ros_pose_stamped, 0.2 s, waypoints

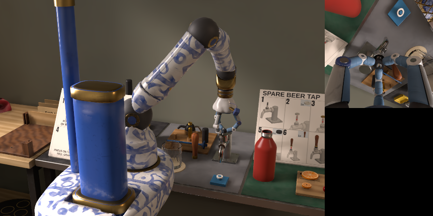R 413 -213 148, 0 0 -100, -21 98 0, 20, tips 0 -18 132, 16 8 132, -15 8 132. Base. Camera -1066 -548 786, 87 35 -34, 37 -93 -1
pose: {position: {x: 0.4129, y: -0.2128, z: 0.1484}, orientation: {x: 0.105, y: -0.994, z: -0.001, w: 0.002}}
gripper: {position: 0.0201}
thumb: {thumb_x: 0.0000, thumb_y: -0.0184, thumb_z: 0.1321}
index: {index_x: 0.0163, index_y: 0.0083, index_z: 0.1324}
middle: {middle_x: -0.0154, middle_y: 0.0083, middle_z: 0.1318}
base: {forward: 0.0000, left: 0.0000, turn_left: 0.000}

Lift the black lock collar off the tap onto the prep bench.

pose: {position: {x: 0.4133, y: -0.2134, z: 0.1501}, orientation: {x: 0.333, y: -0.943, z: 0.000, w: 0.002}}
gripper: {position: 0.0051}
thumb: {thumb_x: 0.0000, thumb_y: -0.0134, thumb_z: 0.1291}
index: {index_x: 0.0082, index_y: 0.0034, index_z: 0.1268}
middle: {middle_x: -0.0071, middle_y: 0.0041, middle_z: 0.1265}
base: {forward: 0.0000, left: 0.0001, turn_left: 0.000}
